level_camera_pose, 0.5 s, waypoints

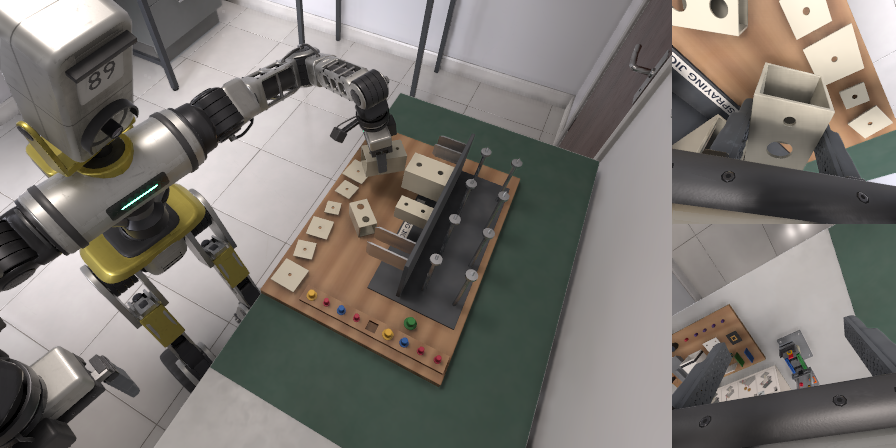R -279 507 66, 0 100 0, 67 0 74, 110. L 104 741 680, 18 98 4, -21 -1 98, 53. Base. Camera 877, 0 83 55, 100 0 0
R430627267500600500567500574110 L526685420518598504479499598053 B500500500

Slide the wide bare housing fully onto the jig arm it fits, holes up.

L503685384517598493537500593045
